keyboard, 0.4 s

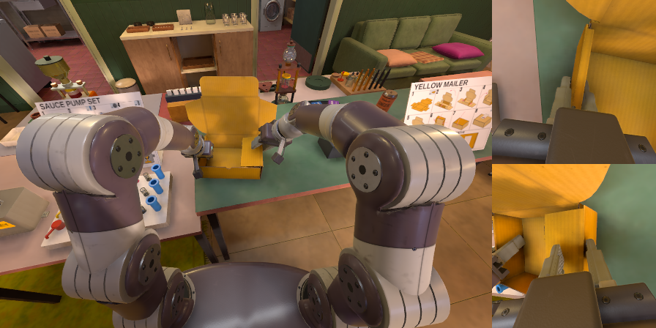R 43 451 472, -44 80 40, 90 42 15, 35. L -162 508 480, 2 86 51, 100 -1 -3, 12. Base. Head 0 49. Camera 529, -1 76 65, 100 1 0

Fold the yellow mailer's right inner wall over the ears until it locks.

R> a1 f20 e1 l3 x5 L> x9
